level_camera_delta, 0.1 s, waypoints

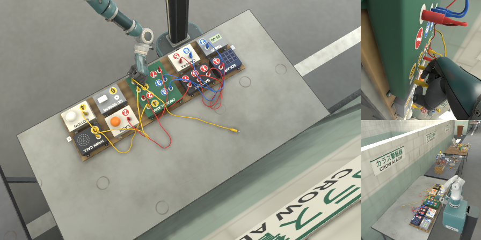R -235 1129 471, -70 49 -53, 62 4 -78, 9, tips 18 30 107, 18 65 108, 6 44 74, -10 40 66, -22 39 59. Base. Camera 1187, 0 97 24, 100 0 0

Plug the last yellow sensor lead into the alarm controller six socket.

R500498500500500497496t500504500i501495500m500500499r500500499l500500500 B500500500
